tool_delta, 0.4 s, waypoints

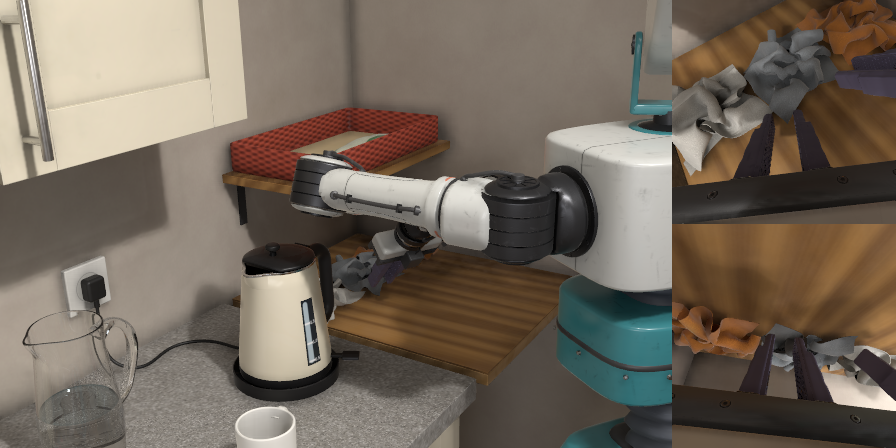R 134 628 1572, -65 68 33, -46 0 -89, 25. L 67 624 1466, -30 74 59, 89 0 46, 27. Base. Camera 672, -1 33 95, 100 4 0

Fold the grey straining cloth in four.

R495498522500502500500 L505500523502500498497 B500500500
